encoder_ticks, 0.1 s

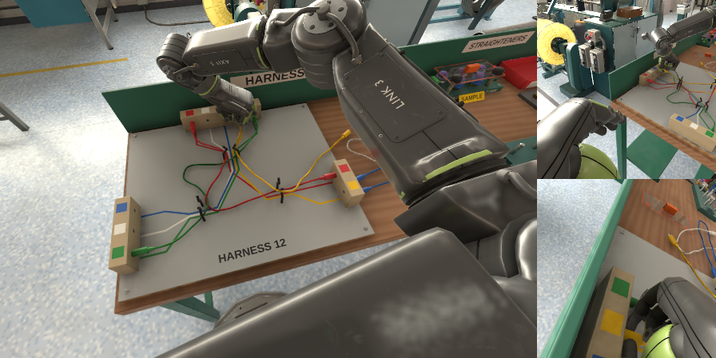R joints 96 6 -117 57 -88 101 -22, 561 -140 32, 10 2 -99, -31 -95 -5, 0, tips 14 37 105, 18 57 108, 7 45 62, -10 43 55, -22 42 51. L joints -34 109 31 61 160 -96 -42, 391 457 259, -33 -51 -79, -77 64 -8, 96, tips 15 12 123, 21 -106 124, 4 -106 125, -13 -107 122, -28 -104 102. Torso joints 410. Base. Head -23 57. Camera 81 -23 487, 51 -22 -83, -39 -92 0
3142,2114,716,2699,1052,3198,1797,0,14,37,105,18,57,108,7,45,62,-10,43,55,-22,42,51,1662,3286,2402,2739,3867,954,1573,96,15,12,123,21,-106,124,4,-106,125,-13,-107,122,-28,-104,102,410,0,0,2048,1788,2693

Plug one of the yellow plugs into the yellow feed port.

3144,2118,714,2703,1041,3186,1784,0,14,36,105,18,58,108,7,45,63,-10,44,55,-22,42,50,1658,3289,2402,2736,3869,954,1572,96,15,12,123,21,-106,124,4,-106,125,-13,-107,122,-28,-104,102,410,0,0,2048,1789,2692
